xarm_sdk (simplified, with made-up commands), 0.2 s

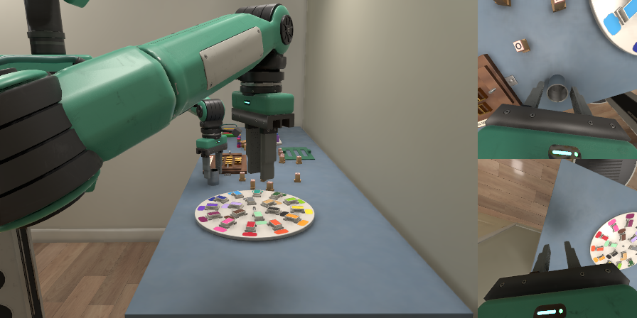R 390 -442 226, 0 0 -100, -14 99 0, 29. L 477 162 40, 0 0 -100, -79 -61 0, 55. Base. Camera 172 -950 387, 33 91 -25, 94 -34 -1
right.set_servo_cartesian([390.2, -442.1, 226.2, 179.9, -0.2, -171.8])
right.set_gripper_position(228)
left.set_servo_cartesian([477.4, 162.4, 40.4, -179.9, -0.3, -52.4])
left.set_gripper_position(421)
base.move(0.0, 0.0, 0.0)

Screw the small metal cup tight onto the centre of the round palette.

right.set_servo_cartesian([389.5, -441.8, 224.7, 180.0, -0.3, -171.8])
left.set_servo_cartesian([476.3, 162.7, 37.0, -179.9, -0.4, -52.4])
base.move(0.1, -0.1, 0.0)
